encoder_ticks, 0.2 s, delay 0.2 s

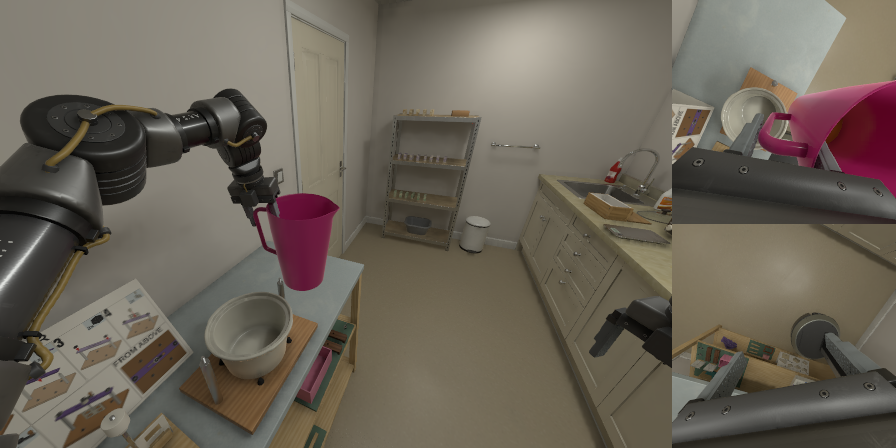R joints 143 50 -134 121 -73 27 -140, 432 -379 387, 0 0 -100, -92 -39 0, 110. L joints 123 20 -127 53 -75 36 126, 694 321 458, 22 -7 -97, 6 -99 8, 56. Torso joints 880. Base. Head 11 27. Camera 143 19 755, 87 17 -46, 19 -98 0
3672,2615,521,3425,1213,2351,450,110,3445,2276,600,2646,1193,2462,3477,56,880,0,0,2048,2174,2355

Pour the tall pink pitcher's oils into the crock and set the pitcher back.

3674,2617,521,3429,1212,2350,453,110,3450,2245,566,2654,1241,2511,3284,46,880,0,0,2048,2174,2355
